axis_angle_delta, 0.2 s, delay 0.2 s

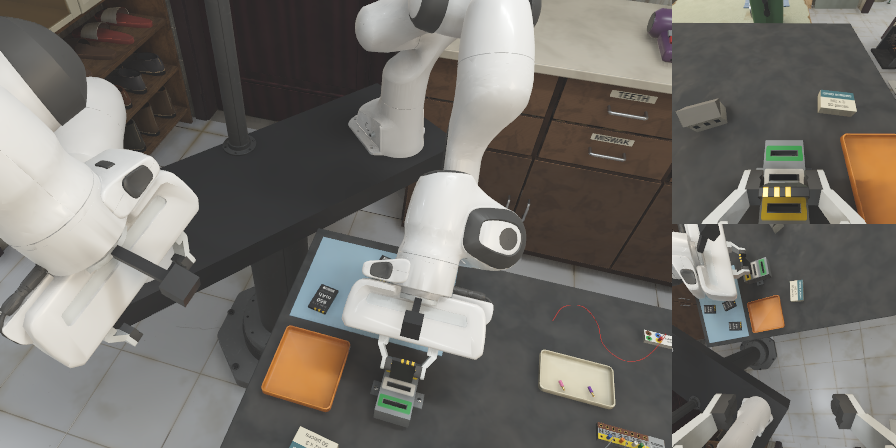R 516 -399 305, 14 32 -94, 44 -87 -23, 80. L 649 -141 80, 49 -62 -62, -79 -62 0, 34. Camera 887 -433 762, -56 40 -73, 57 82 1

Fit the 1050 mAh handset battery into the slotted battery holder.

right position: 0.0 0.0 0.0
left position: 0.1 -0.1 -0.3; rotation: 0.29 -0.15 -0.95 0.2; gripper: 0.0
